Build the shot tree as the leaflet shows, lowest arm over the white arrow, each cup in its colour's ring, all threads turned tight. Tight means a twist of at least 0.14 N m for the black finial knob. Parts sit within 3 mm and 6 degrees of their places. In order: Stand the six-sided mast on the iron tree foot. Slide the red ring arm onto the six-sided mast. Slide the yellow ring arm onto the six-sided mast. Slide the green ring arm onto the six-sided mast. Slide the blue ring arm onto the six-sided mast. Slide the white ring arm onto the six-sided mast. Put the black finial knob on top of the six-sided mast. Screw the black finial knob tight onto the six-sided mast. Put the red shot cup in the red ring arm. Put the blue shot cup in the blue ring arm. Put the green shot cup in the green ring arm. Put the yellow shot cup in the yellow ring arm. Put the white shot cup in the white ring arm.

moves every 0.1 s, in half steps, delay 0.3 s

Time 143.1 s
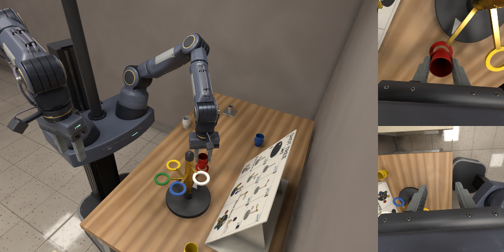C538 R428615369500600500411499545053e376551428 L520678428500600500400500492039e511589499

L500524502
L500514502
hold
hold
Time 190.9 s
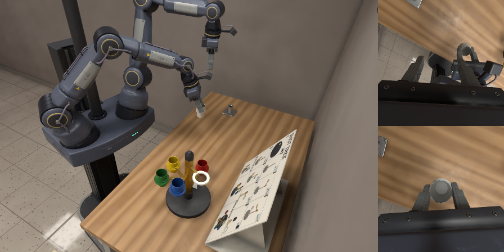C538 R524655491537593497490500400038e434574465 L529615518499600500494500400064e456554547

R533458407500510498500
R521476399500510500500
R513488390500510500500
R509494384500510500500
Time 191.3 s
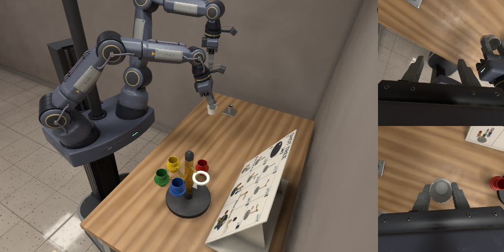C538 R534642475537593494484500401038e438576458 L529615518499600500494500400064e456554547

R507498382500510498500
R507498384500510498500
R505498382500510500500
R503498382500510500500
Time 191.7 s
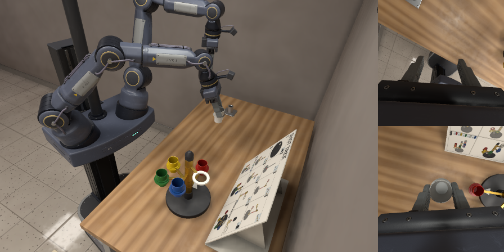C538 R538640452536593492477500403038e439577447 L529615518499600500494500400064e456554547

R495500386498510500500
R481498391498510500500
R461498397500508500500
R445496400500510498500
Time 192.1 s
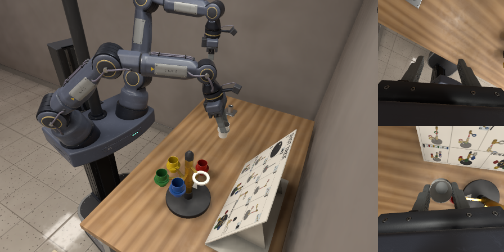C538 R540640425536593489469500405038e440579436 L529615518499600500494500400064e456554547

R435496402500510498500
R431498406500510500500
R431500410500508502500
R438498418500508500500
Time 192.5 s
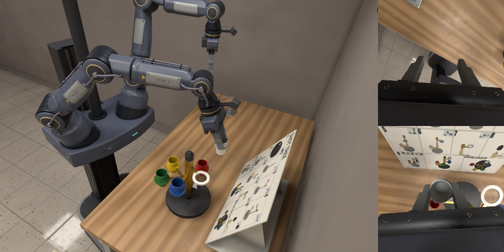C538 R530640404536592486463500407038e433574427 L529615518499600500494500400064e456554547

R450498435500506500500
R465498457500504500500
R481498479
hold
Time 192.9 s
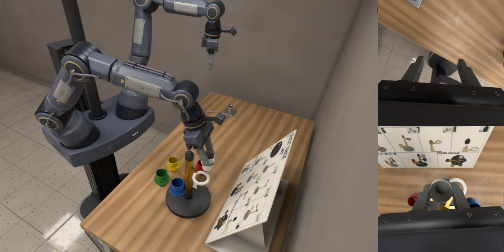C538 R519640389535593485458501409038e424570419 L529615518499600500494500400064e456554547

hold
hold
hold
R498506502
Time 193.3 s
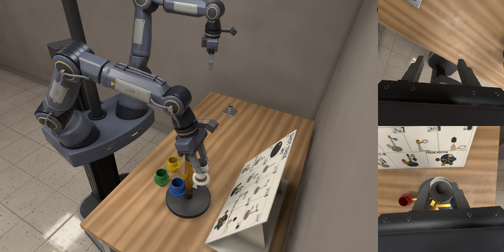C538 R516640384534593484457500410038e423570418 L529615518499600500494500400064e456554547

R500516504
R500524502
R498530502
R496534500
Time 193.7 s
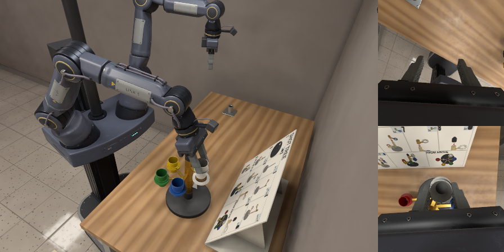C538 R517642385534593484457500410038e424570418 L529615518499600500494500400064e456554547

R496536500
R496526498
R496516500
hold
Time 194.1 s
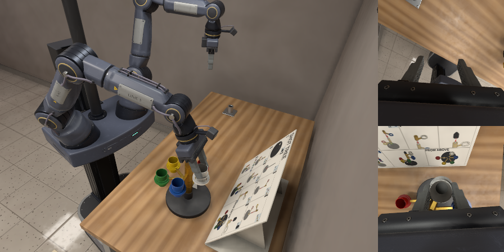C538 R517649385534593484457500410038e425571417 L529615518499600500494500400064e456554547

hold
hold
R498498500500502500525
hold
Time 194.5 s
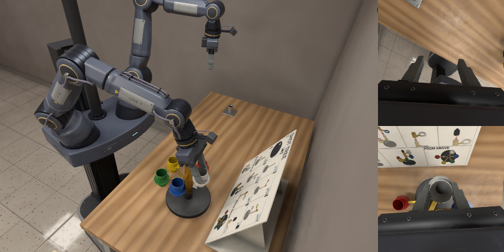C538 R517651385534593484457500410038e425572417 L529615518499600500494500400064e456554547

R498498500500500500500
hold
R496498500
hold
hold
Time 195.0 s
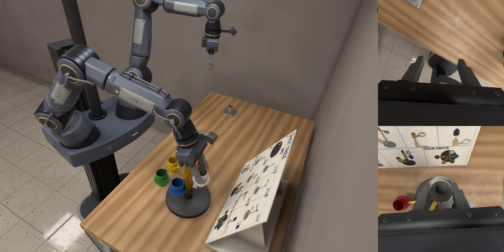C538 R517651385534593484457500410050e426572417 L529615518499600500494500400064e456554547

hold
R496494500
R492484502
R486468506
R480450509
R474430511
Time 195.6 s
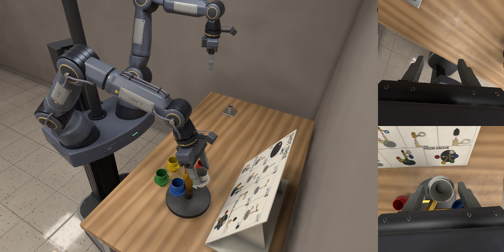C538 R517650385534593484457500410063e425571417 L529615518499600500494500400064e456554547

R470418513
R468412513
R470408513
R474422513
